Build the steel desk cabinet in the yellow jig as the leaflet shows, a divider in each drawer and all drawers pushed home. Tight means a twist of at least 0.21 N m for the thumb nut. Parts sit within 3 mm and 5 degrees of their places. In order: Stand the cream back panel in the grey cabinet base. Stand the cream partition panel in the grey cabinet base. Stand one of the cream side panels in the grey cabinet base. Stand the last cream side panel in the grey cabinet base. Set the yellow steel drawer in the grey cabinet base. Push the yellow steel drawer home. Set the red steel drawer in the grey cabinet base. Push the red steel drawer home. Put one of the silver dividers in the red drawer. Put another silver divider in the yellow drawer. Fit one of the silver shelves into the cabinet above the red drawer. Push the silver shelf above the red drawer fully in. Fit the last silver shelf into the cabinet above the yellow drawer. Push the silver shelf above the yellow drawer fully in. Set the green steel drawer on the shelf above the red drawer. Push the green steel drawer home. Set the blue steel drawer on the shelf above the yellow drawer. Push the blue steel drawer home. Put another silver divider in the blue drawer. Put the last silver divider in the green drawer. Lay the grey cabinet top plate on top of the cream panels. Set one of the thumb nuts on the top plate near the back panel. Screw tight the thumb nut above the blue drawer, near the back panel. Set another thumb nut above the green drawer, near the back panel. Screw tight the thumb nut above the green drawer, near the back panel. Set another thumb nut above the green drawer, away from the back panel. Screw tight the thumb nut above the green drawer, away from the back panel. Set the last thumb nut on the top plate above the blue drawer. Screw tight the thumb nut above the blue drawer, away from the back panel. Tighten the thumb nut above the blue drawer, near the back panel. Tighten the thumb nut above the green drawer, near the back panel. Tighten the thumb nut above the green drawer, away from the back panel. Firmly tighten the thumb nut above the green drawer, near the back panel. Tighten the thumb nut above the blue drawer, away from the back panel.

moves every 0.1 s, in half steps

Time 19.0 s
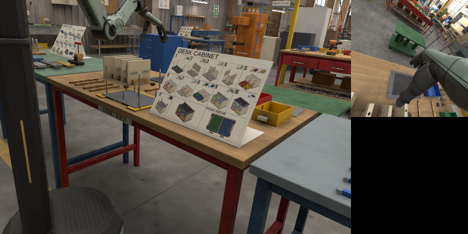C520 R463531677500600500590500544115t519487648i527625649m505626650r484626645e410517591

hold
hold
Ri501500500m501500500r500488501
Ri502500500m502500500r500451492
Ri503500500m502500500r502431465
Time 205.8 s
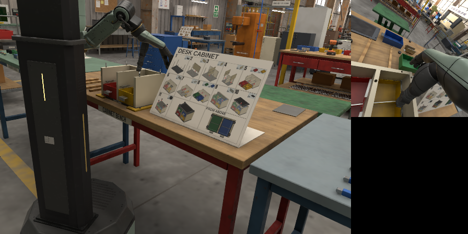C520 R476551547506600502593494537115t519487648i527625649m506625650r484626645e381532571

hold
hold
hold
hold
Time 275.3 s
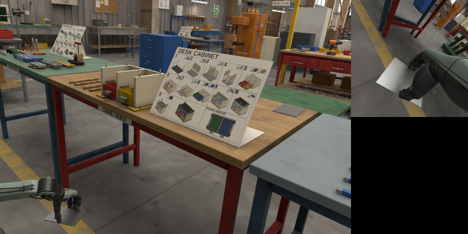C520 R379724508500600501520499598082t519506649i527604650m505608650r484600645e293664460

R500460500e500460500
R500458498e500460500
R500460500e500460500
R500460500e500460500
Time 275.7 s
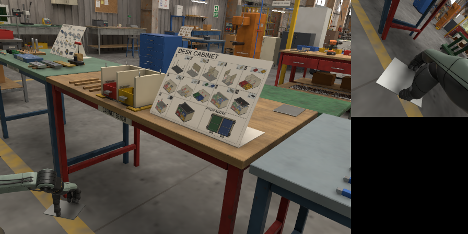C520 R379715508500600501520499598082t519506649i527604650m505608650r484600645e293655460

R500460500e500460500
R500460500e500460500
R500460500e500460500
R500458500e500460500
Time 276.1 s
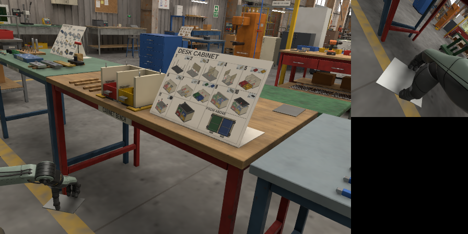C520 R379706508500600501520499598082t519506649i527604650m505608650r484600645e293646460

R500460500e500460500
R500460500e500460500
R500460500e500460500
R500458500e500460500
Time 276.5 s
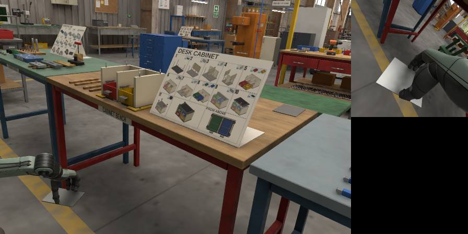C520 R379697508500600501520499598082t519506649i527604650m505608650r484600645e293637460

R500460500e500460500
R500460500e500460500
R500464500e500460500
R500470500e500460500
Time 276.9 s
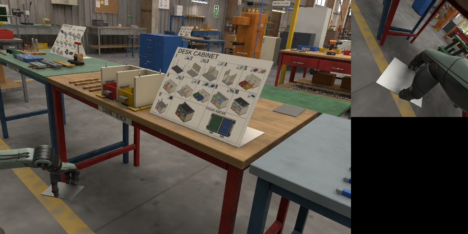C520 R379688508500600501520499598082t519506649i527604650m505608650r484600645e293628460

R500476500e500468500
R500486500e500482500
R500494500
hold
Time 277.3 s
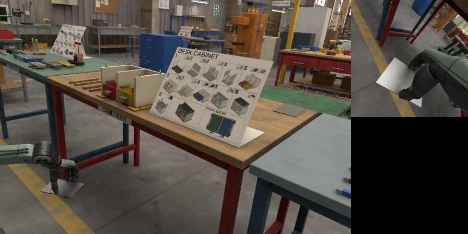C520 R379685508500600501520499598082t519506649i527604650m505608650r484600645e293623460

hold
hold
R500496500
R500490500e500492500
R500482500e500482500
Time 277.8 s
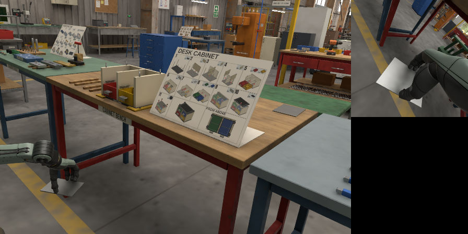C520 R379683508500600501520499598082t519506649i527604650m505608650r484600645e293623460

R500474500e500474500
R500468500e500468500
R500460500e500462500
R500454500e500460500
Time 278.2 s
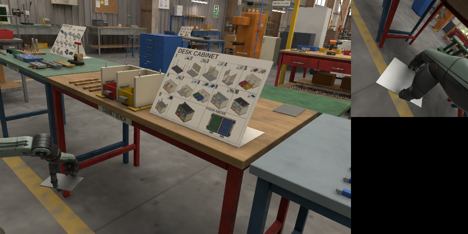C520 R379676508500600501520499598082t519506649i527604650m505608650r484600645e293616460

R500448500e498460500
R500454500e498460500
R500456500e500460500
R500458500e500460500
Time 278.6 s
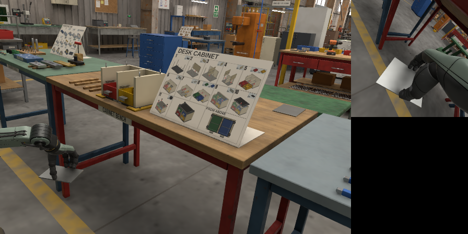C520 R379665508500600501520499598082t519506649i527604650m505608650r484600645e293607460

R500462500e500460500
R498462500e500460500
R500458500e500460500
R500458500e500460500
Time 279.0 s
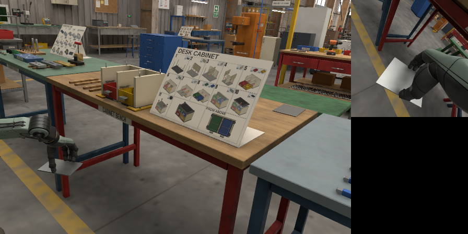C520 R379656508500600501520499598082t519506649i527604650m505608650r484600645e293598460

R500458500e500460500
R500460500e500460500
R500462500e500460500
R500458500e500460500
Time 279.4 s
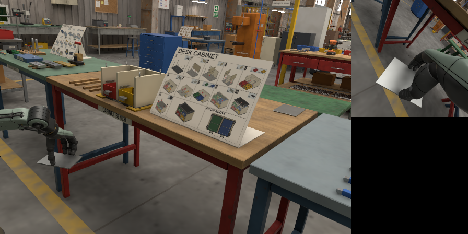C520 R379648508500600501520499598082t519506649i527604650m505608650r484600645e293589460

R500458500e500460500
R500462500e500460500
R500460500e500460500
R500460500e500460500
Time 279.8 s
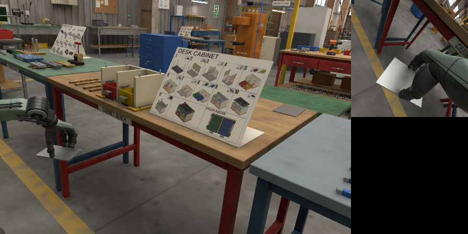C520 R379639508500600501520499598082t519506649i527604650m505608650r484600645e293580460

R500460500e500460500
R500458500e500460500
R500458500e500460500
R500460500e500460500
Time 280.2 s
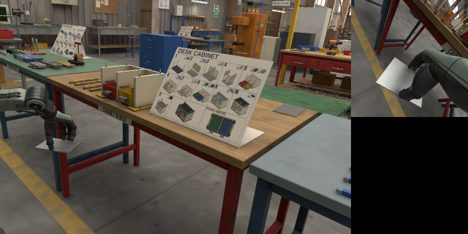C520 R379630508500600501520499598082t519506649i527604650m505608650r484600645e293571460

R500458500e500460500
R500460500e500460500
R500460500e500460500
R500460500e500460500
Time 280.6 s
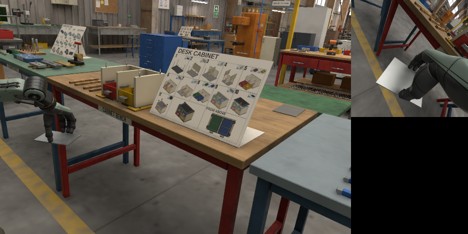C520 R379621508500600501520499598082t519506649i527604650m505608650r484600645e293562460

R500460500e500460500
R500460500e500460500
R500466500e500460500
R500474500e500462500
